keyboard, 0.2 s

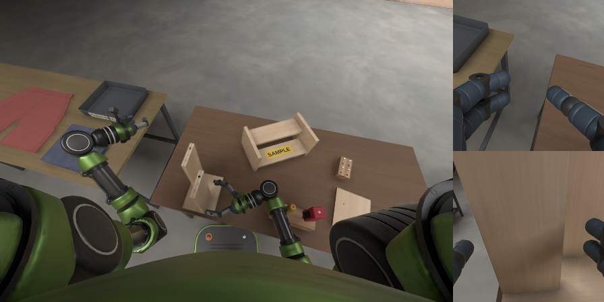R -57 705 178, -95 17 25, 25 0 97, 109, tips 0 -64 145, 12 63 146, -12 62 146. L -370 530 452, 0 51 86, 100 0 0, 36, tips 0 27 145, 12 -26 147, -12 -26 147. Base. Head 0 60. Camera 857, 0 87 50, 100 0 0

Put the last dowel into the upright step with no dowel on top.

R> d11 r4 w25 e3 l7 x25 thumb 0 8 0 index 0 -9 0 middle 0 -9 0
